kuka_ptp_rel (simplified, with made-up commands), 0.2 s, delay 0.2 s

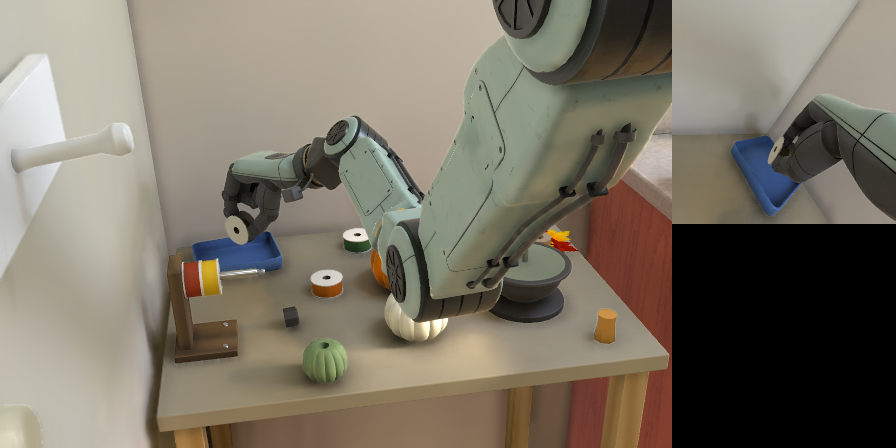R joints 20 34 63 46 -54 -50, 827 -108 79, 36 20 -91, 87 27 41, 6, tips 19 38 148, 21 73 150, 8 54 76, -14 52 68. Torso joints 531. Camera -188 354 613, 76 -48 -44, -55 -83 -5

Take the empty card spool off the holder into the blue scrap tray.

PTP_REL {A1 0.10, A2 3.74, A3 -7.41, A4 3.59, A5 0.61, A6 -5.77}
GRIP(0.0)
